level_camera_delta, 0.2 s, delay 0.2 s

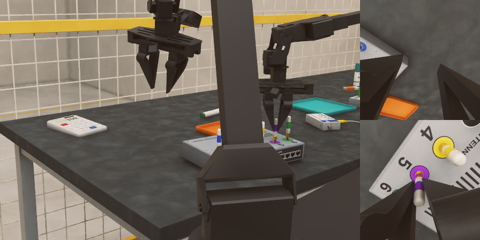R 223 292 1049, 1 100 1, -100 1 6, 8. L -35 184 953, -4 98 19, -85 -13 51, 36. Camera 376, 0 26 97, 100 -2 0

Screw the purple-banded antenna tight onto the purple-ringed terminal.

R500500500500546500511
